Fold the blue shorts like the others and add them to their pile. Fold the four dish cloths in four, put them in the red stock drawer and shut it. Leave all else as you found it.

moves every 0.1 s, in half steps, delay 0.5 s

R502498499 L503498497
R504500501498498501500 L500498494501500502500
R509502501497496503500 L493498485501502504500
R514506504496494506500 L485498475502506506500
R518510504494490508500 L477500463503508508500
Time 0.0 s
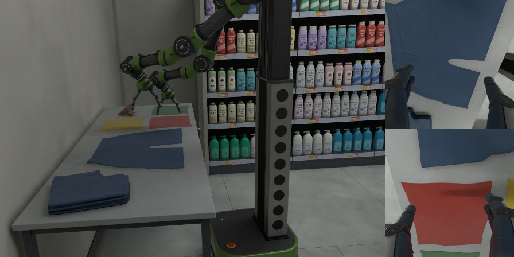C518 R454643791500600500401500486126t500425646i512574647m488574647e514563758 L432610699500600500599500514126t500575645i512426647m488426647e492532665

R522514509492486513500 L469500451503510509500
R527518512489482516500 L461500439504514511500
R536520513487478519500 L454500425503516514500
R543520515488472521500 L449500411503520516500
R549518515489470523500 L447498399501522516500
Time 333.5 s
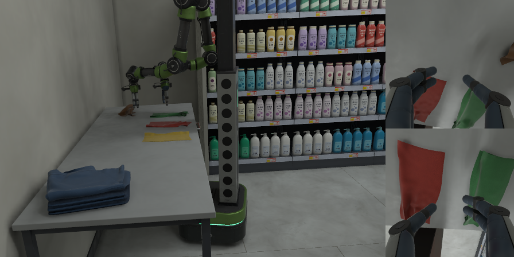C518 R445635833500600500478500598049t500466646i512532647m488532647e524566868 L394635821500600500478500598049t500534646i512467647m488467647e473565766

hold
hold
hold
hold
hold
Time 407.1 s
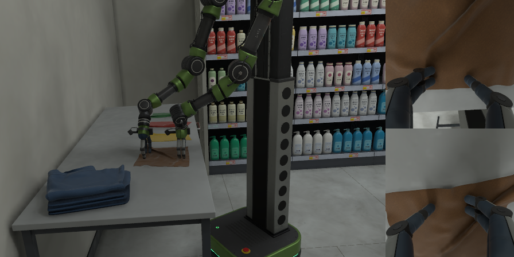C518 R432664660501600501510499599055t500464645i512536646m488536646e497560711 L480664656500600500511500599054t500536646i512464647m488465647e550560634

Rt500505500i500496500m500495500 L504504501t500495500i500505500m500505500
Rt500505500i500496500m500495500 Lt500495500i500505500m500505500
Rt500505500i500496500 Lt500495500i500505500m500505500
Rt500505500i500496500m500496500 L504506499t500495500i500505500m500504500
Rt500505500i500496500m500496500 Lt500495500i500505500m500504500
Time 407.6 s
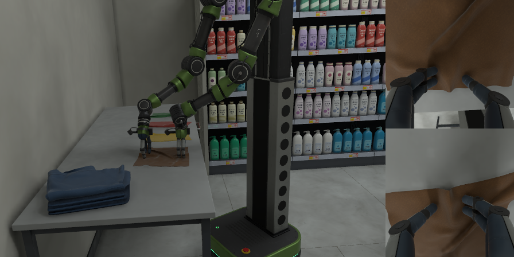C518 R432664660500600501510499599044t500469645i512530646m488530646e497560711 L480664656499600500510500599043t500530646i512470647m488471646e550560634

Rt500505500i500496500m500496500 Lt500495500i500505500m500504500
Rt500505500i500496500m500496500 Lt500495500i500504500m500504500
Rt500505500i500496500m500496500 L504504499t500496500i500504500m500504500
Rt500505500m500496500 Lt500496500i500504500m500504500
Ri500496500m500496500 Lt500496500i500504500m500504500
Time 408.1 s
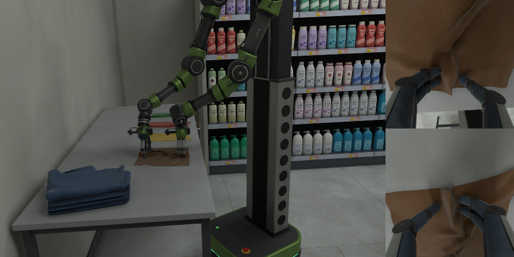C518 R432664660500600500510500599033t500474645i512525646m488525646e497560711 L480664656500600500511500599030t500524645i512477646m488477646e550560634

Rt500505500m500496500 L504506499t500496501i500504501m500504501
Ri500497500m500496500 Lt500496501i500504501m500504501
Rt500505500i500497500 Lt500496500i500504500m500504500
Ri500497501m500496501 L504506501t500495500i500505500m500505500
R506508504t500504501i500497501 Lt500495500i500505500m500505500
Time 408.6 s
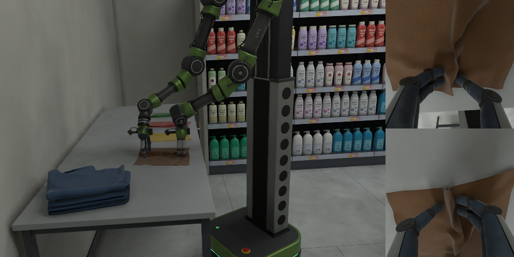C518 R432664660500600500510500599023t500479645i512520646m488519646e497560711 L480664656500600500510500599018t500518645i512483646m488483646e550560634

Rt500504500i500496500m500496500 L504504501i500505500
Rt500505500i500496500m500495500 Lt500496500i500505500m500504500
R505506503t500506500i500495500m500495500 Lt500496500i500505500m500504500
R506506504m500496500 L504506499t500496500i500505500m500505500
Rt500505500i500496500m500496500 Lt500501500i500506500m500505500
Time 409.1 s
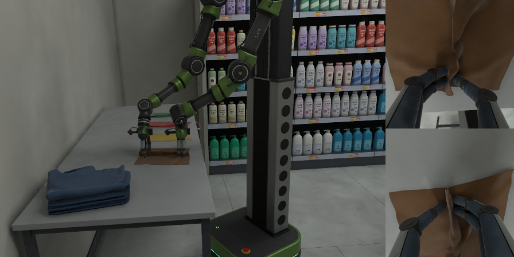C518 R432664660500600500510500599013t500484645i512515646m488514646e497560711 L480664656499600500510500599005t500511645i512489646m488489646e550560634

Rt500505500i500496500m500495500 Li500501499m500506499
Rt500505500i500495500 Lm500507499
Rt500506500i500495500m500495500 L504506501t500498499i500503499m500502499
R506508504t500502499i500494499m500494499 Lt500487495i500512496m500509496
Ri500493499m500493499 L504504501t500477488i500520491m500516491
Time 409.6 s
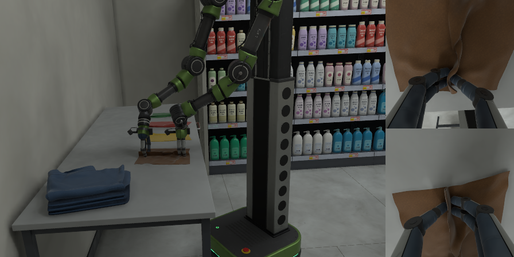C518 R432664660500600500510500599002t500490646i512510646m488508646e497560711 L480664656499600500510500599000t500509646i512492648m488492647e550560634

R506508504t500510496i500493497m500493497 Lt500471482i500525486m500522487
Rt500521490i500486493m500486493 L504506501
R505506503t500531482i500479488m500479488 Li500524487
Rt500531480i500477487m500478487
hold
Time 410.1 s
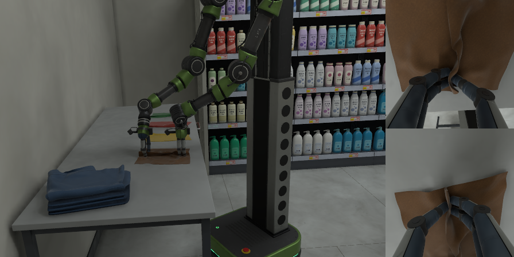C518 R432664660500600500510500599000t500491647i512508648m488506648e498561711 L480664656499600500510500599000t500510646i512494647m488495647e550560634

hold
hold
R505506503
hold
hold
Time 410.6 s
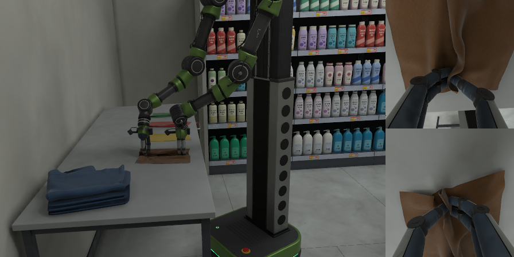C518 R432664660500600500510500599000t500493645i512506647m488504646e498561711 L480664656499600500510500599000t500509645i512494647m488496646e550560634

hold
R505500503 L504500501
R505494503 L504492501
R503482503 L504482501499500498500
R503470501t500529482 L502470499t500474484
R503456501501500502500 L502458499
R504450501 L504448499
R503440501 L504440499
R502432499 L504432499
R501424497500498500500 L503426497499498498500
R502420493500496500500 L503420495499496498500
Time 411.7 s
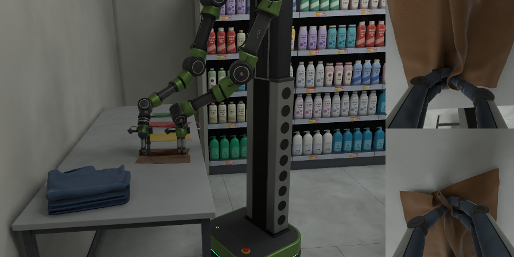C518 R432661661501600501510499599000t500493645i512505646m488504646e501562713 L480661656500600500510500599000t500508644i512495646m488496646e553561634

R503418489500494500500 L503418495499494498500
R503420484 L503420495500494500500
R502430480500494500500 L504430492500494500500
R503440476500494500500 L505440490500494500500
R503454470500492500500 L503454484500492500500
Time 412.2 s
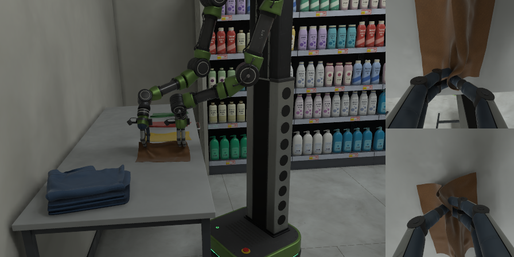C518 R432648661500600501510499600000t500493645i512505646m488504646e507564716 L480648655500600500510500600000t500508644i512495646m488496646e561564634

R502464461500490500500 L503466478500490500500
R502472449500490500500 L503474465500490500500
R503476440500490500500 L504478456500490500500
R503480434500490500500 L502482451500490500500
R505486433500490500500 L504486450500490500500
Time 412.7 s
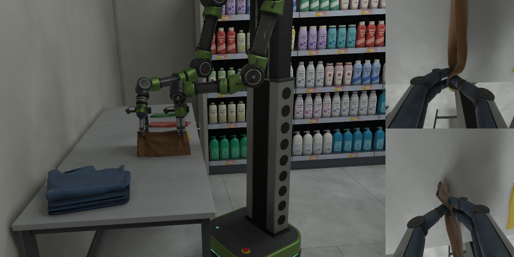C518 R432634657500600501506499600000t500493645i512505646m488504646e508564715 L480633654501600500506500600000t500508644i512495646m488496646e565565633

R505490439500492500500 L504490454500492500500
R506494448500492500500 L503494459498494501500
R502494457 L502496468498494501500
R502496468 L503498476
R502496480498498501500
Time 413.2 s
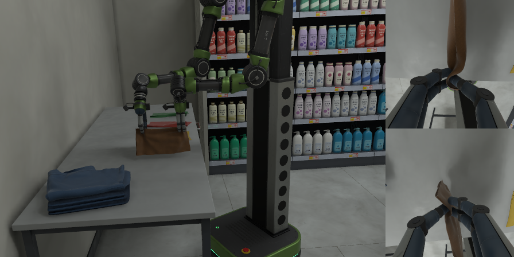C518 R432628646500600501498499600000t500494645i512505646m488504646e504562710 L481628646501600500498500600000t500508644i512495646m488496646e567565632

L502498493
hold
hold
hold
hold
